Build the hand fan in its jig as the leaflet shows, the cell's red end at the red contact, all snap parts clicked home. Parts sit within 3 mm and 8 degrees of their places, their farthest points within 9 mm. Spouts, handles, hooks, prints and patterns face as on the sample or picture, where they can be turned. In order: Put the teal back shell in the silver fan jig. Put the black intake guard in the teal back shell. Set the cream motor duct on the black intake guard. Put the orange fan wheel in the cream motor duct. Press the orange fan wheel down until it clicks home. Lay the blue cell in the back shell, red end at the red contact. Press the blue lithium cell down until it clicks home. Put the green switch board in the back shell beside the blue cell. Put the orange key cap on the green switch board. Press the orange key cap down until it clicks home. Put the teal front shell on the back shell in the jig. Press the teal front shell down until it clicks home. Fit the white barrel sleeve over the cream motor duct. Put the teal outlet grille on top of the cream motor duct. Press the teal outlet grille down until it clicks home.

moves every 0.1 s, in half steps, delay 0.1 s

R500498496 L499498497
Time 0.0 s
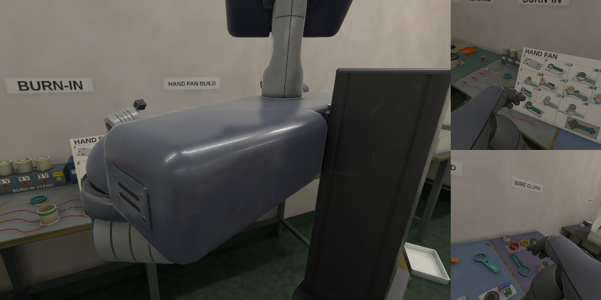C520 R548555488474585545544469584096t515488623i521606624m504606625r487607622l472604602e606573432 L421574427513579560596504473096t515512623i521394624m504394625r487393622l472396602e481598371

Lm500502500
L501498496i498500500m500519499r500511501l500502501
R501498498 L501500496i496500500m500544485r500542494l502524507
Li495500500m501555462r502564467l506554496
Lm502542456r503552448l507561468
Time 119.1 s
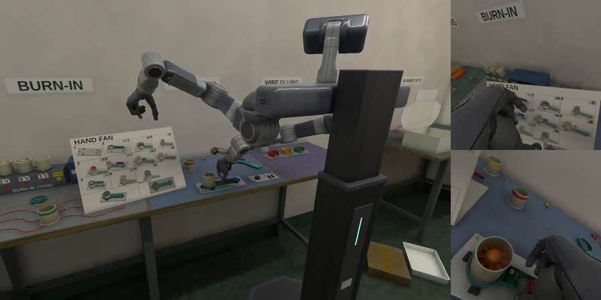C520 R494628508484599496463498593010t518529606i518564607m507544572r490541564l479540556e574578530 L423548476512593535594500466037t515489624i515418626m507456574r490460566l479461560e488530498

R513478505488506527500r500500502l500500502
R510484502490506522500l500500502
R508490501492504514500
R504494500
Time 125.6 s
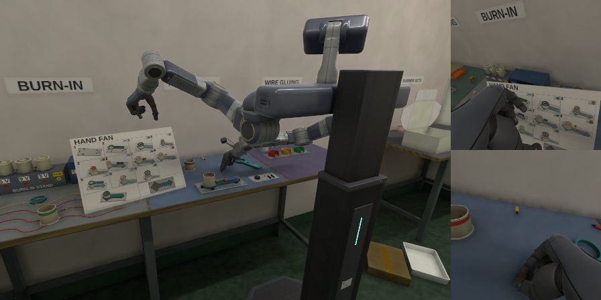C520 R494634548458591493483500598001t516534624i516556625m506544573r490540564l479539558e597585542 L423549476512593535594500466037t515489624i515418626m507456574r490460566l479461560e488530498

Rt500508498i501493498m500500497r500500497l501501498
Rt500505499i501495499m500500497l500500498
Rt499504499m500500497r500501498l500501498
hold
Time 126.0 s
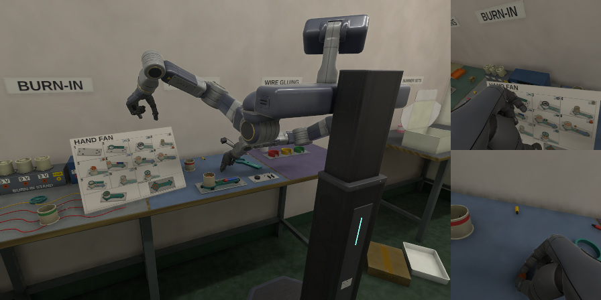C520 R494634548458591493483500598000t516535624i516557626m507544569r490540561l479540555e597585542 L423548476512593535594500466037t515489624i515418626m507456574r490460566l479461560e488530498

R503500499t500505499i501494498
Rt500507498i501493497r500501499
Rt500508498i501492497m500501499r500501498 L503498499500506500500e501492498
Rt500509497i501491497m500501498l500501499 L503498499500512500500e500480494
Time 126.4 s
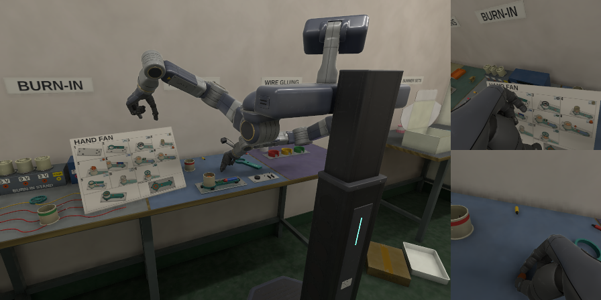C520 R494634548458591493483500598001t516534624i516556625m507544567r490541560l479540554e597585542 L423549476512593535594500466037t515489624i515418626m507456574r490460566l479461560e488530498

Rm500500497r499501498l500501498 L503498499500520500500e496472488
Rt499508498i501492498m500500497r499501498 L502498501500528500500
Rt499505499i501495499m500500499r500500499 L502498501500534500500
Rt499504499m500500502r500500501l500499501 L502498501500536500500
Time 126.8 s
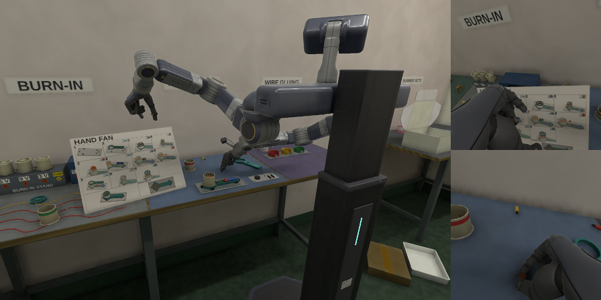C520 R494634548458591493483500598001t516535624i516556626m507544564r490543557l478541552e597585542 L423548476519593532586500450037t515489624i515418626m507456574r490460566l479461560e486525495

Rr500499502l500499502 L501498503500532500500e481486478
Rt500506498i501493497 L502498501500520500500
Rt500507498i501492497
Rt500508498m500500499r500501499l501500499
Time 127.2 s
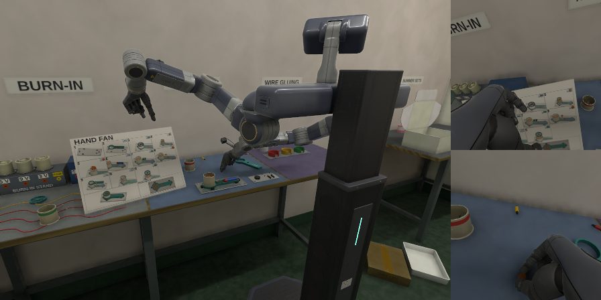C520 R494634548458591493483500598001t516535624i516556626m507544566r490541559l478540554e597585542 L423548476525593528575500434037t515489624i515418626m507456574r490460566l479461560e482522490

Ri501491497l501501499
Rt500509497m500500498r500501498l500501498
R503498499m500500498r500501498
R503492499
